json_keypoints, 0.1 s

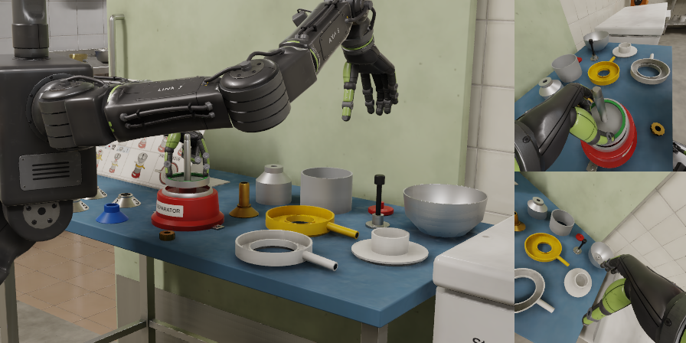R 570 -263 308, -1 -1 -100, 87 50 -1, 96, tips 15 -12 123, 21 106 124, 4 106 125, -13 107 122, -28 104 102. L 396 175 119, -16 -43 -89, -93 36 -1, 47, tips 15 -5 125, 15 -89 127, 6 -45 63, -10 -43 56, -22 -42 51. Base. Camera -269 -1488 524, 44 87 -22, 89 -45 1
{"right": {"points": [570.6, -262.4, 427.7, 519.4, -292.1, 308.3, 619.9, -234.1, 307.1], "thumb": [15.0, -12.1, 123.1], "index": [21.1, 105.7, 124.2], "middle": [4.0, 106.4, 125.3], "ring": [-12.5, 106.7, 121.6], "little": [-28.2, 104.4, 102.2]}, "left": {"points": [415.3, 226.4, 225.2, 364.5, 187.1, 118.5, 426.9, 162.7, 118.8], "thumb": [14.9, -4.6, 125.2], "index": [15.0, -88.6, 126.7], "middle": [6.0, -44.7, 62.8], "ring": [-10.4, -42.8, 55.9], "little": [-21.8, -41.8, 51.0]}, "base": [0.0, 0.0, 0.000]}

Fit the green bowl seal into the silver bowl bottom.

{"right": {"points": [570.9, -262.3, 427.6, 519.5, -292.0, 308.3, 620.0, -234.0, 307.0], "thumb": [14.9, -12.0, 123.1], "index": [21.1, 105.6, 124.3], "ring": [-12.6, 106.7, 121.6], "little": [-28.2, 104.3, 102.2]}, "left": {"points": [415.2, 226.1, 225.6, 365.8, 186.3, 118.8, 425.4, 163.0, 119.1], "thumb": [14.9, -5.1, 125.2], "middle": [6.0, -44.1, 67.3], "ring": [-10.4, -41.8, 58.4], "little": [-21.8, -40.8, 53.0]}}
